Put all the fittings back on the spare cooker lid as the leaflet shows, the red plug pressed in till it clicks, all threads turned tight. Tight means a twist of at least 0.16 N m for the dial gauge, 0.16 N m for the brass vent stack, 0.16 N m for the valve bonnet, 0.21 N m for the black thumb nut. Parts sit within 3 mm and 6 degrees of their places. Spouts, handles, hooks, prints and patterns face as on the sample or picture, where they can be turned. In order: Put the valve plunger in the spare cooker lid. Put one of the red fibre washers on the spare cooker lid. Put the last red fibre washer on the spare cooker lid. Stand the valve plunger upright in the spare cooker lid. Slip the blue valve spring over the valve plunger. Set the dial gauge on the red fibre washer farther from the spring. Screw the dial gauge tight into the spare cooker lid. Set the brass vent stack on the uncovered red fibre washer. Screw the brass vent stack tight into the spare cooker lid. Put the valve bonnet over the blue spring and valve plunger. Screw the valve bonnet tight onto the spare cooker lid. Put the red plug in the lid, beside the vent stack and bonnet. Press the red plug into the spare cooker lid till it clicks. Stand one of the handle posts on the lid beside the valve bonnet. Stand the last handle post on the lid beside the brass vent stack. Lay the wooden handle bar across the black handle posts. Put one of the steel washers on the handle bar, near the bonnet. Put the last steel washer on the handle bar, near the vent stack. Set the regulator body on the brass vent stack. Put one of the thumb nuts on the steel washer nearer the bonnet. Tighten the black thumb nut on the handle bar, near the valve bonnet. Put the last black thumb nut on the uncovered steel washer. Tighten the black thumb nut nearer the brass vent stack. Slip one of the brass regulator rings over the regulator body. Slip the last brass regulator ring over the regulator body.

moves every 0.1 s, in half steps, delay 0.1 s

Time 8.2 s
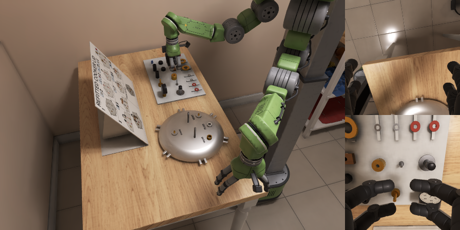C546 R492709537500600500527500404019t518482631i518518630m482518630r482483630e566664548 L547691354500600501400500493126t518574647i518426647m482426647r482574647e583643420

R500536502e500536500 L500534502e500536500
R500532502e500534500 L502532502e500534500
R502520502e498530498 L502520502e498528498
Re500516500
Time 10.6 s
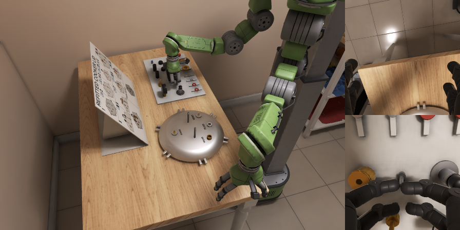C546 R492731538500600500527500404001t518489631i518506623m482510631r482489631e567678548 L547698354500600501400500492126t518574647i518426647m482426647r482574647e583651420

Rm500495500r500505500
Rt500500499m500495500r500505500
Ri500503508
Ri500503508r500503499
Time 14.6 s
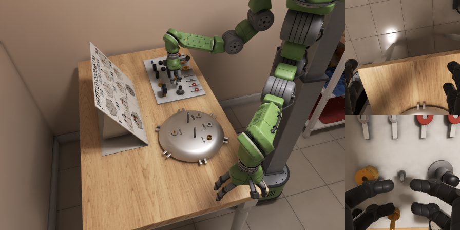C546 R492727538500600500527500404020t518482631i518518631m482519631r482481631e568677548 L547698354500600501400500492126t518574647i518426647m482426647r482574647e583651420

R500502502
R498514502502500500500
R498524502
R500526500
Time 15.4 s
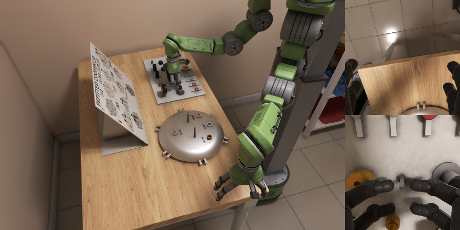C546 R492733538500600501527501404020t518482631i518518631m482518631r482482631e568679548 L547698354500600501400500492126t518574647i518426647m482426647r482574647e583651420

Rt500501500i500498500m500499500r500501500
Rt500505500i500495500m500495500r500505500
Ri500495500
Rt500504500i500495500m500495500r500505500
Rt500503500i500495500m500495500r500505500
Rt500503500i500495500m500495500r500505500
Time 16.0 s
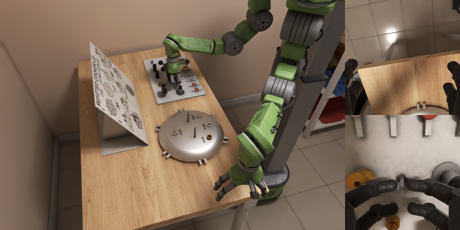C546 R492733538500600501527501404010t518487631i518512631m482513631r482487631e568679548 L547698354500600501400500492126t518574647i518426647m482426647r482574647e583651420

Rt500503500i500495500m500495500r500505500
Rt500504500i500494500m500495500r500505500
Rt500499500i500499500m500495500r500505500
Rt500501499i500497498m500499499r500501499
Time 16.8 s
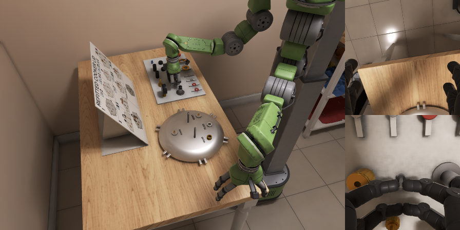C546 R492733538500600501527501404001t518490630i518507630m482506629r482494629e568679548 L547698354500600501400500492126t518574647i518426647m482426647r482574647e583651420

hold
hold
R502478500
R503456493
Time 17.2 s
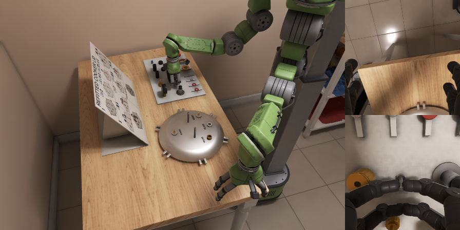C546 R492732538500600501527501404001t518490630i518507630m482506629r482494629e568679548 L547698354500600501400500492126t518574647i518426647m482426647r482574647e583651420

R513438471
R523430445
R528432418
R534442403
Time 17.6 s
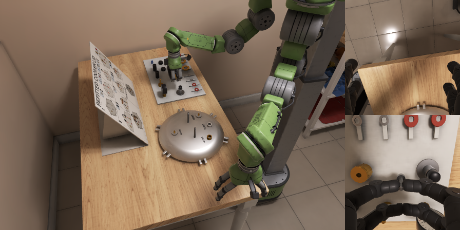C546 R495719529499600501527501404001t518490630i518507630m482506629r482494629e568674546 L547698354500600500400500492126t518574647i518426647m482426647r482574647e583651420

R538454394e498474476 Le500502500
R539462389
R539468387
R541474387
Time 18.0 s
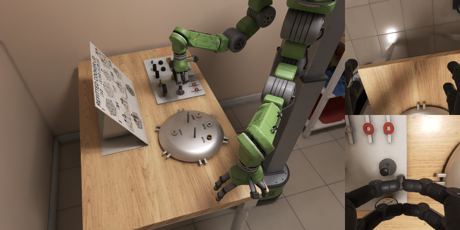C546 R503709506499600501527501404001t518490630i518507630m482506629r482494629e567670539 L547698354500600501400500492126t518574647i518426647m482426647r482574647e583651420

R541478387
R541482387
R541488385
R543492385
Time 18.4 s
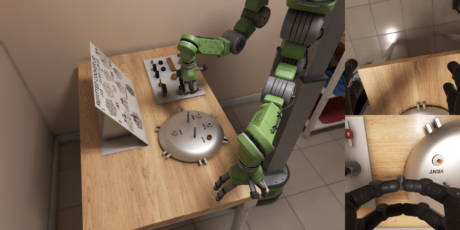C546 R511705481500600501527502404001t518490630i518507630m482506629r482494629e564668528 L547698354500600500400500492126t518574647i518426647m482426647r482574647e583651420

R543496385
R541502385
R541512385
R539520389
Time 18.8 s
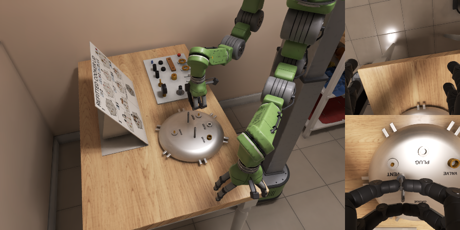C546 R520705455500600502527502404001t518490630i518507630m482506629r482494629e561667513 L547698354500600500400500492126t518574647i518426647m482426647r482574647e583651420

R536534402
R530546418
R521548448
R510540478
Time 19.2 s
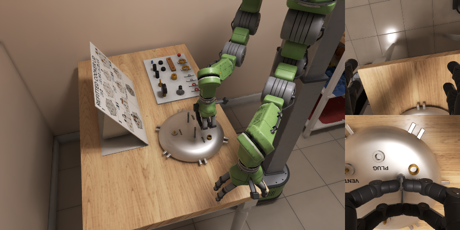C546 R527714435500600502527502404001t518490630i518507630m482506629r482494629e561666501 L547698354500600500400500492126t518574647i518426647m482426647r482574647e583651421

R503524495
hold
hold
R500498502498500500500
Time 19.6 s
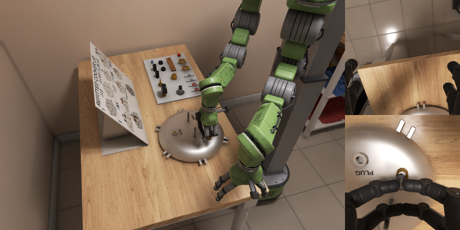C546 R528718433500600501527501404001t518490630i518507630m482506629r482494629e561667501 L547698354500600500400500492126t518574647i518426647m482426647r482574647e583651421

hold
R502504502
R502508500
R500508500
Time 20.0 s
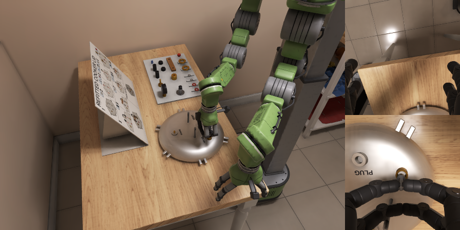C546 R528719433500600500527500404001t518490630i518507630m482506629r482494629e561667501 L547698354500600501400500492126t518574647i518426647m482426647r482574647e583651421

R500508502
R503510504
R502508502
R502508502
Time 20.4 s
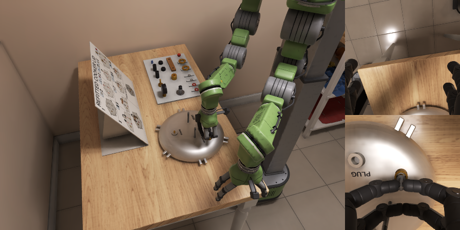C546 R527721433500600500527500404001t518490630i518507630m482506629r482494629e561668501 L547698354500600501400500492126t518574647i518426647m482426647r482574647e583651421

R500508502
R500508502
R502508502
R503508504
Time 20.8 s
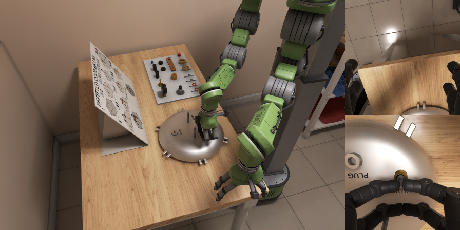C546 R527723432500600500527500404001t518490630i518507630m482506629r482494629e561668501 L547698354500600501400500492126t518574647i518426647m482426647r482574647e583651421

hold
hold
hold
R502496502t500504498i500492496
Rt500502499i500497498m500498499r500502499
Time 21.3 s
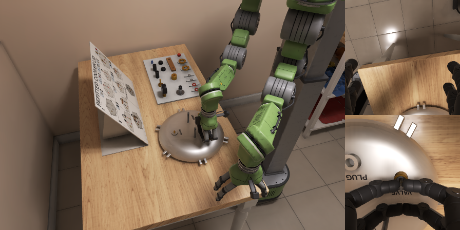C546 R527724433500600500527500404001t518490630i518507630m482506629r482494629e562668502 L547698354500600501400500492126t518574647i518426647m482426647r482574647e583651421

R500496502t500499500i500501500m500501500r500499500
R501494504t500499500
R500480510t500498500i500501500m500502500r500498500
R500468522t500498500i500502500m500502500r500498500
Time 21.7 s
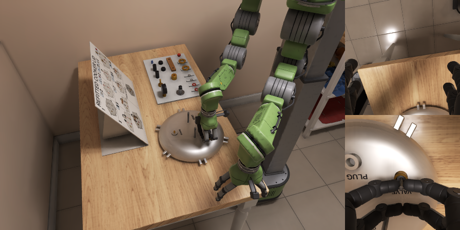C546 R527723433500600500527500404004t518489631i518509631m482507630r482493630e562668502 L547698354500600501400500492126t518574647i518426647m482426647r482574647e583651421

R498466555t500495500i500505500m500505500r500495500
R493472589t500490500i500511499m500511500r500488500
R491484609i500511500m500512501r500488501
R491496619t500495500i500508500
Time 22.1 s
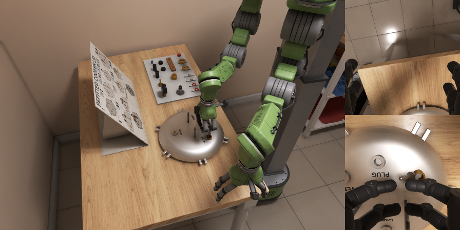C546 R526716446500600499527499404019t518481631i518516630m482514630r482485630e564674514 L547698354500600501400500492126t518574647i518426647m482426647r482574647e583651421

R491506623
R491510621r500498500
R491514619m500501500
R489518622
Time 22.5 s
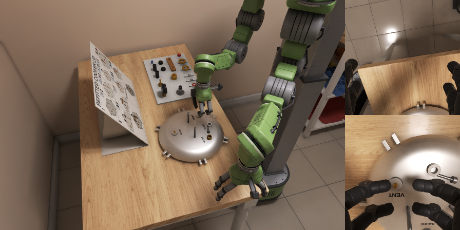C546 R524717472500600499527499404027t518478631i518521631m482521631r482479631e571679533 L547698354500600501400500492126t518574647i518426647m482426647r482574647e583651420

R489522624
R491524623
R491528621
R490530617
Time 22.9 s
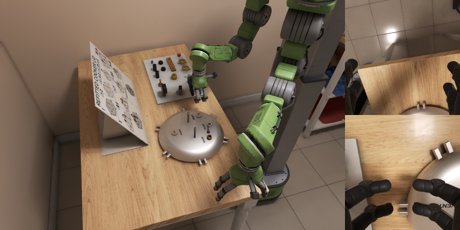C546 R521722499500600499527499404027t518478631i518521631m482521631r482479631e580682547 L547698354500600501400500492126t518574647i518426647m482426647r482574647e583651420

R491534609
R493534599
R495532574
R496526545
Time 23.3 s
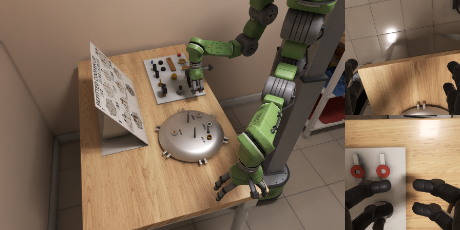C546 R520728519500600499527499404027t518478631i518521631m482521631r482479631e587683551 L547698354500600501400500492126t518574647i518426647m482426647r482574647e583651420

R500516522
hold
hold
hold
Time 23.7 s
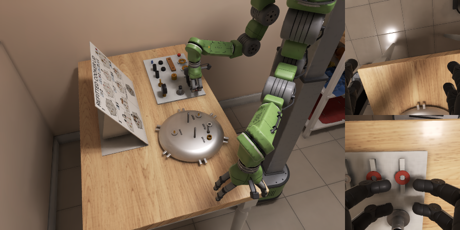C546 R519732525500600500527500404027t518478631i518521631m482521631r482479631e590684552 L547698354500600501400500493126t518574647i518426647m482426647r482574647e583651420

R502510502t500501500i500499500r500501500e498512500
R502522502
R500522502
R500516502
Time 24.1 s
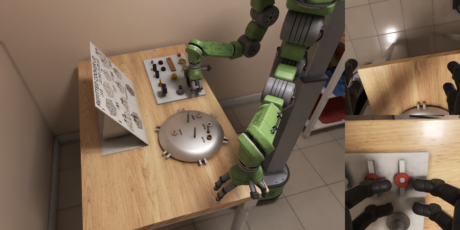C546 R519735525500600500527500404026t518479631i518521631m482521631r482479630e590686552 L547698354500600501400500493126t518574647i518426647m482426647r482574647e583652420

R502510502
hold
hold
R500500502
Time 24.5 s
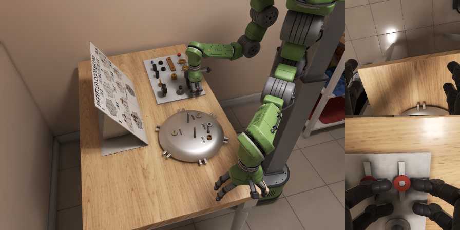C546 R519737524500600500527500404025t518479631i518520631m482521631r482480630e590686552 L547698354500600501400500492126t518574647i518426647m482426647r482574647e583652420

Rt500502500i500497500m500497500r500503500
Rt500505500i500495500m500495500r500505500
Ri500495500
Rt500504500i500496500m500495500r500504500
Rt500499499i500498499m500499499r500501499
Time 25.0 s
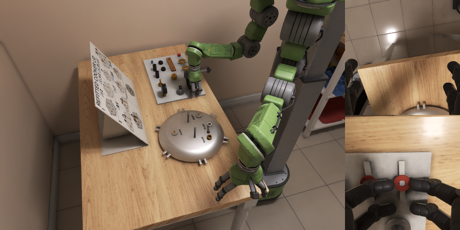C546 R519736524500600500527500404019t518483631i518517631m482516631r482484630e590686552 L547698354500600501400500492126t518574647i518426647m482426647r482574647e583652420

Rt500501498i500495497m500497498r500503498
Ri500494497m500497498r500503498
Rt500504499i500494498m500496499r500504499
Rm500497499
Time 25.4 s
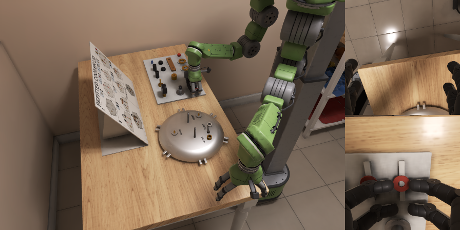C546 R519737524500600500527500404018t518482630i518516630m482513629r482487629e590686552 L547698354500600501400500492126t518574647i518426647m482426647r482574647e583652420

hold
Rt500504498
R502496500
R501478496
R502456487
